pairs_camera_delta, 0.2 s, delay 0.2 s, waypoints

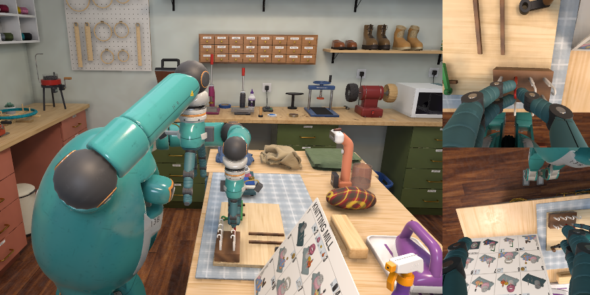R -62 81 804, -1 95 31, 9 -30 95, 126, tips 0 -75 146, 12 74 147, -12 74 147. L 39 227 1093, -1 95 30, -9 30 -95, 0, tips 0 8 145, 12 -8 147, -12 -8 147. Base. Camera 1540, 1 -95 -30

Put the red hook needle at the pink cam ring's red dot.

R: position x=+0 y=-1 z=+1 | L: position x=+1 y=-70 z=-12 rotation rx=+0.1 ry=+0.4 rz=+0.2 grip=+1 thumb thumb_x=+0 thumb_y=-1 thumb_z=+0 index index_x=+0 index_y=+1 index_z=-1 middle middle_x=+0 middle_y=+1 middle_z=-1 | base forward=+0 left=+0 turn_left=+0.0
